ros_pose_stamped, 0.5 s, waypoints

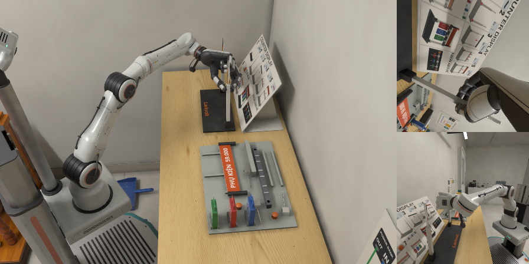R 721 -93 232, -44 -87 -24, 89 -45 -1, 10, tips 22 51 176, 34 83 178, 8 82 177, -15 61 80, -31 60 72. Base. Camera -112 -1056 1168, 42 60 -68, 80 -60 -3
pose: {position: {x: 0.7211, y: -0.0927, z: 0.2320}, orientation: {x: 0.669, y: 0.417, z: -0.525, w: 0.319}}
gripper: {position: 0.0100}
thumb: {thumb_x: 0.0222, thumb_y: 0.0509, thumb_z: 0.1765}
index: {index_x: 0.0340, index_y: 0.0826, index_z: 0.1782}
middle: {middle_x: 0.0084, middle_y: 0.0817, middle_z: 0.1774}
ring: {ring_x: -0.0147, ring_y: 0.0607, ring_z: 0.0795}
little: {little_x: -0.0313, little_y: 0.0597, little_z: 0.0719}
base: {forward: 0.0000, left: 0.0000, turn_left: 0.000}

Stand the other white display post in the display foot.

pose: {position: {x: 0.7215, y: -0.0939, z: 0.2218}, orientation: {x: 0.669, y: 0.418, z: -0.525, w: 0.319}}
gripper: {position: 0.0000}
thumb: {thumb_x: 0.0275, thumb_y: 0.0807, thumb_z: 0.1646}
index: {index_x: 0.0308, index_y: 0.0665, index_z: 0.1722}
middle: {middle_x: 0.0077, middle_y: 0.0688, middle_z: 0.1715}
ring: {ring_x: -0.0142, ring_y: 0.0604, ring_z: 0.0792}
little: {little_x: -0.0306, little_y: 0.0596, little_z: 0.0718}
base: {forward: -0.0002, left: 0.0002, turn_left: 0.000}
